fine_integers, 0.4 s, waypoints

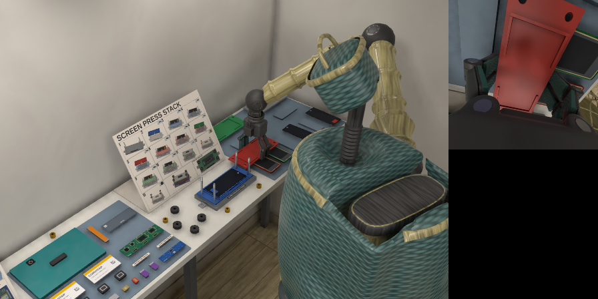R 692 -168 25, -1 0 -100, -95 -32 1, 92. Base. Camera -717 855 1306, 68 -43 -59, -52 -85 1
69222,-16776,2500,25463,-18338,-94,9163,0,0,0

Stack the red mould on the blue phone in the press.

69208,-16817,5541,25370,-18422,-118,8033,0,0,-5
